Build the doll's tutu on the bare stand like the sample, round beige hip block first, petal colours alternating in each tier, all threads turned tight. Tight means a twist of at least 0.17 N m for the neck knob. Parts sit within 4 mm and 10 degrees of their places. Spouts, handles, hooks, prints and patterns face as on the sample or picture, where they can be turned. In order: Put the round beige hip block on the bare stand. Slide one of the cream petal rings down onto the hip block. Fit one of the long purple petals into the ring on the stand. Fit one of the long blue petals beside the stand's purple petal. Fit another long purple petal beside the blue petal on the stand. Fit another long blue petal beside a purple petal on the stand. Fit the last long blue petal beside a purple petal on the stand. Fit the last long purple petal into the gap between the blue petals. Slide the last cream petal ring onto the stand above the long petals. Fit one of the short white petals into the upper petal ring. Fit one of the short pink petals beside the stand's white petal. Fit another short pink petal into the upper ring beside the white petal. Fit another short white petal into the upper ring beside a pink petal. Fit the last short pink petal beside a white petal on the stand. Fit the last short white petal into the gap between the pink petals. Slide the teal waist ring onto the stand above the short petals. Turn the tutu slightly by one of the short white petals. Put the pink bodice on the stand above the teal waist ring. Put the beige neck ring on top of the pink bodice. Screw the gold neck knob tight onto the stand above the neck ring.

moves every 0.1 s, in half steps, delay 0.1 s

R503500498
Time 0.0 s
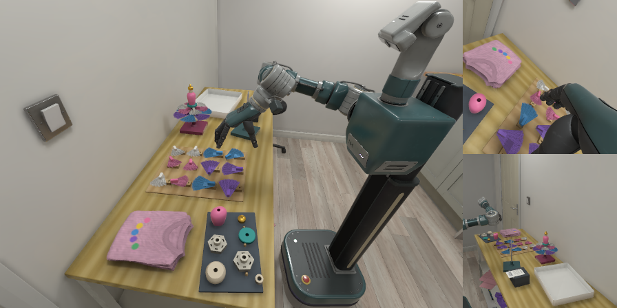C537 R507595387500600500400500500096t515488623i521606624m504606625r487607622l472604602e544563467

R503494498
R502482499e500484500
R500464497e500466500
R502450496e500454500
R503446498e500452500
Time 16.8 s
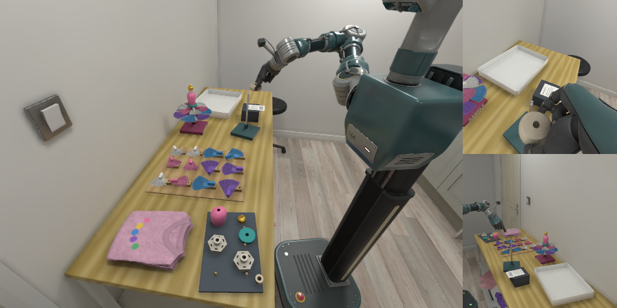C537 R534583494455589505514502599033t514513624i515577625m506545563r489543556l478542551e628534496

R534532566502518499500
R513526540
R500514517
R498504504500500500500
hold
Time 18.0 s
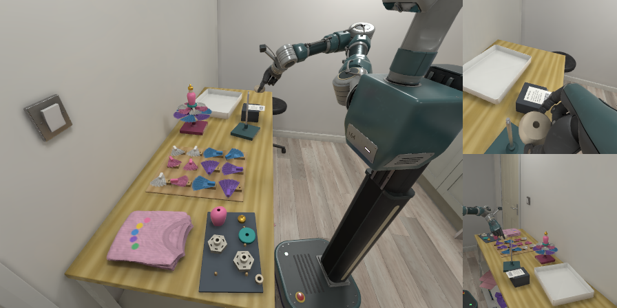C537 R540589507456589510525501597033t514513624i515577625m506545563r489543556l478542551e635531493

R488498501
R473498507
R450500516
R439502521500500503500
R448506517
R468508510
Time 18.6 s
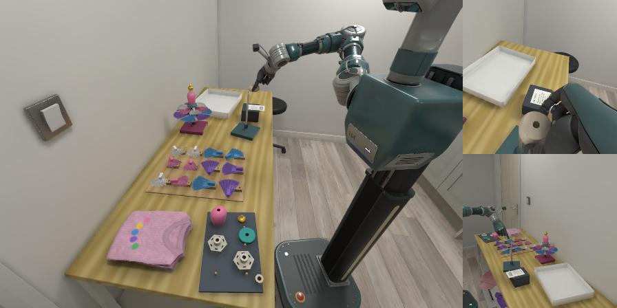C537 R530590511456589509525502597033t514513624i515577625m506545563r489543556l478542551e624535498

R487506502
hold
hold
hold
hold
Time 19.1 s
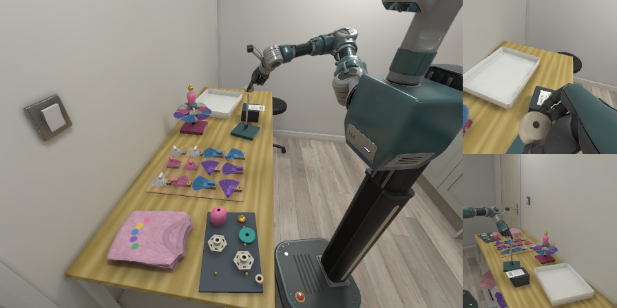C537 R527591512455589510525502597033t514513624i515577625m506545563r489543556l478542551e622535498

R502498499
hold
hold
R502498499
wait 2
R500502497
R500506497
R500508497
R500508497
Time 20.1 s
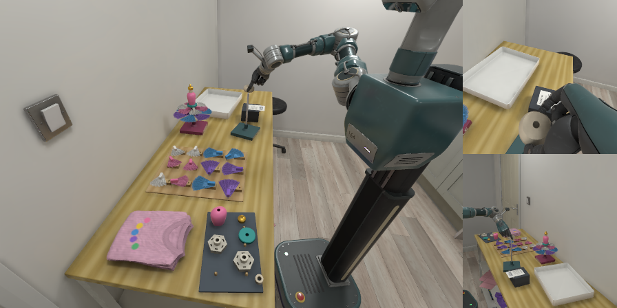C537 R527592512455589510525502597033t514513624i515577625m506545563r489543556l478542551e622535498

R500508497
R500510497
R500508497
hold
hold
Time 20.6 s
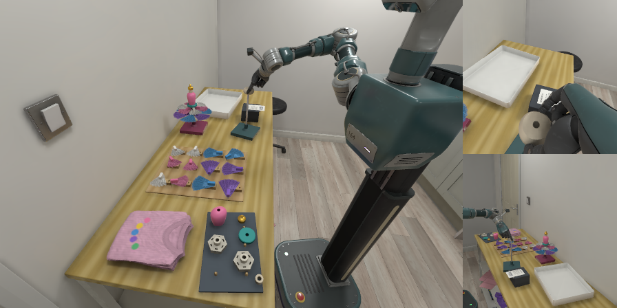C537 R527594512455589510525502597033t514513624i515577625m506545563r489543556l478542551e622535498

hold
R500514497
R500532497
R500554497
R502568499
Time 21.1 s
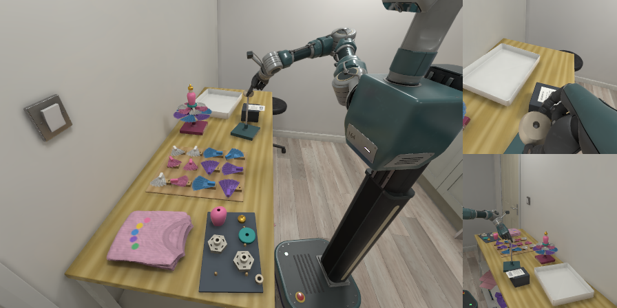C537 R527598512455589510525502597033t514513624i515577625m506545563r489543556l478542551e621536499

R502576499
R502578499500502500500
R502578499t502521497
R502576499
R502576499
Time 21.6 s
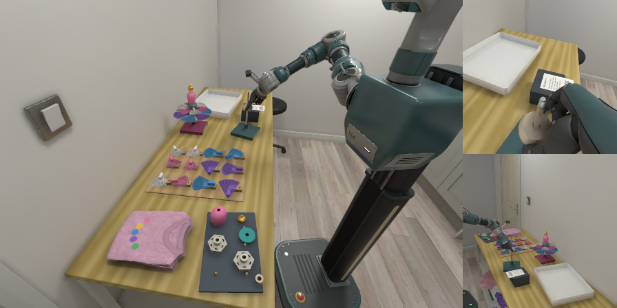C537 R527620512455589510525502597033t514513624i515577625m506545563r489543556l478542551e613540501

R502574499
R500570497
R500560497
R502544499
R503524498
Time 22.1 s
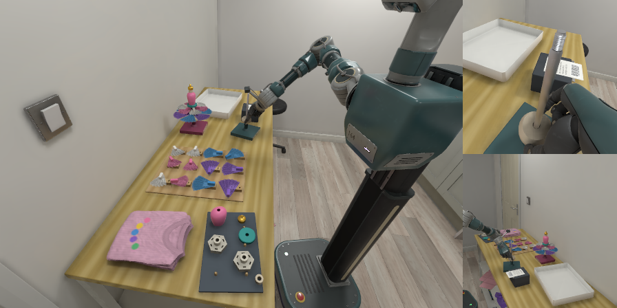C537 R527636512455589510525501597033t514513624i515577625m506545563r489543556l478542551e606545503

R503510498
hold
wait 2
R500500497
R500502497
R500504497
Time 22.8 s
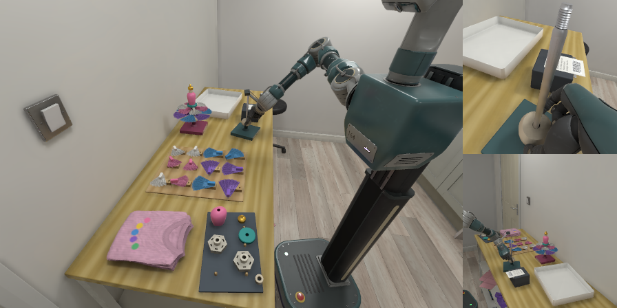C537 R527639512455589510525501597033t514513624i515577625m506545563r489543556l478542551e604547503

R502506499
R502498499
hold
hold
hold
